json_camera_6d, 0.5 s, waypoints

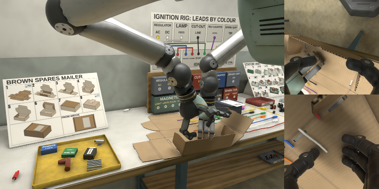R 278 181 876, 1 97 25, -28 24 -93, 39, tips 0 -31 144, 23 26 145, 0 26 145, -23 25 145. L 212 131 702, 42 82 39, -82 53 -20, 46, tips 0 32 129, 23 -102 130, 0 -31 131, -23 -101 131. Base. Camera 416, -1 -97 -25
{"right": {"position": [0.278, 0.181, 0.876], "rotation": [0.959, 0.065, -0.276, -0.283, 0.244, -0.928], "gripper": 0.039, "thumb": [0.000, -0.031, 0.144], "index": [0.023, 0.026, 0.145], "middle": [0.000, 0.026, 0.145], "ring": [-0.023, 0.025, 0.145]}, "left": {"position": [0.212, 0.131, 0.702], "rotation": [0.374, 0.239, -0.896, -0.825, 0.527, -0.204], "gripper": 0.046, "thumb": [0.000, 0.032, 0.129], "index": [0.023, -0.102, 0.130], "middle": [0.000, -0.031, 0.131], "ring": [-0.023, -0.101, 0.131]}, "base": [0.000, 0.000, 0.000]}

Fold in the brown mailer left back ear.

{"right": {"position": [0.280, 0.196, 0.878], "rotation": [0.957, 0.062, -0.285, -0.291, 0.241, -0.926], "gripper": 0.043, "thumb": [0.000, -0.031, 0.145], "index": [0.023, 0.030, 0.147], "middle": [0.000, 0.030, 0.147], "ring": [-0.023, 0.029, 0.147]}, "left": {"position": [0.182, 0.126, 0.714], "rotation": [0.362, 0.238, -0.901, -0.847, 0.488, -0.211], "gripper": 0.046, "thumb": [0.000, 0.032, 0.129], "index": [0.023, -0.102, 0.130], "middle": [0.000, -0.032, 0.130], "ring": [-0.023, -0.104, 0.128]}, "base": [0.000, 0.000, 0.000]}
